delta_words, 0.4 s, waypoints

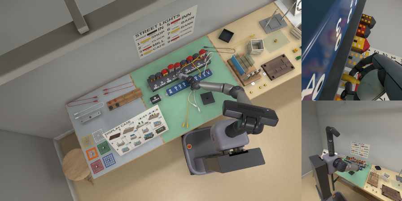R 86 1633 693, -10 50 86, -97 -23 2, 7, tips 12 25 90, 16 50 92, 6 38 52, -8 36 46. Base. Camera 1687, -9 96 27, 100 9 0

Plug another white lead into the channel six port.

R left 1 up 30 near 26 tipnear 5 ccw 1 open 5t502498500i499506500m500499508r500497509 B500500500
